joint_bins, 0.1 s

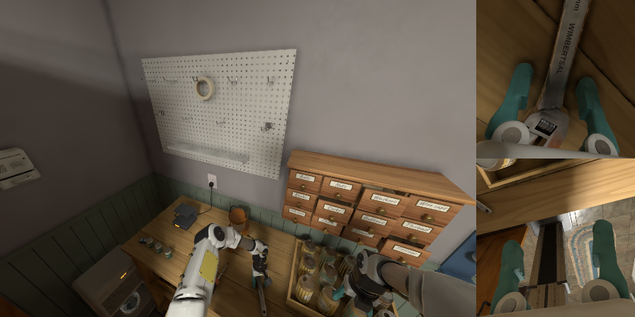R joints 2 10 2 126 -1 43 1, 384 -179 301, 0 0 -100, 0 -100 0, 72. L joints 27 89 43 77 126 -52 -122, 446 119 16, -27 -15 -95, -49 87 0, 46. Torso joints 869. Camera 25 39 921, 81 38 -46, 43 -91 0

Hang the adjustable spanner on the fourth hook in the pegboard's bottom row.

128 128 128 128 128 128 128 255 128 128 128 127 128 128 128 127 128
